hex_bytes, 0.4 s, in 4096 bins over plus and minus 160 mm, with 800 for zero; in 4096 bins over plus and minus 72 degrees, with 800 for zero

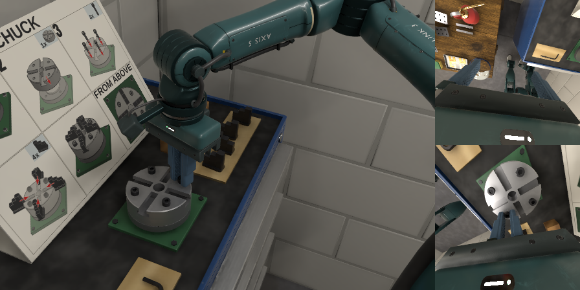R -30 475 510, 0 100 0, -78 0 63, 12. L -169 266 89, 0 100 0, 38 0 92, 110. Base. Camera 552, 4 63 78, 100 -6 0

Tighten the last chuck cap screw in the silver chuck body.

803806803800800816CC9800800800800800800000800800800
